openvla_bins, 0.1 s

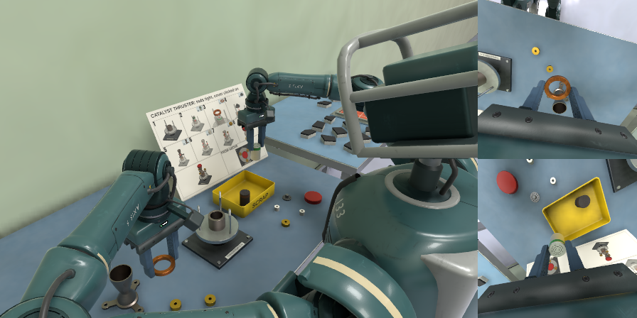R 54 -46 1087, 0 86 50, -82 29 -50, 31. L -149 197 657, 0 87 50, -63 39 -67, 48. Base. Camera 672, 0 -86 -50

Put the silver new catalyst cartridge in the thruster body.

121 133 110 129 124 125 48 128 128 128 128 128 128 88 128 128 128
